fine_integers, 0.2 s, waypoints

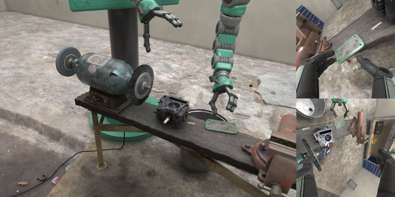R 588 14 770, 65 27 -71, 58 44 69, 126, tips 0 -85 140, 12 84 141, -12 84 140. L 705 246 477, 76 -38 -52, -64 -42 -64, 55, tips 0 37 146, 12 -35 147, -12 -36 147. Camera 1404 -303 1059, -81 26 -53, 31 95 0
58796,1442,76952,12070,22313,8131,12610,0,-8490,13986,1152,8373,14098,-1151,8426,14047,70461,24600,47745,-20477,15800,-14277,5487,0,3659,14562,1152,-3507,14670,-1151,-3569,14705

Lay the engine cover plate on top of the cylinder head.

58796,1458,76941,12067,22315,8119,12560,0,-8505,13996,1152,8366,14113,-1152,8425,14045,70406,24773,46425,-16986,17370,-14400,5527,0,3621,14558,1151,-3601,14667,-1151,-3601,14707
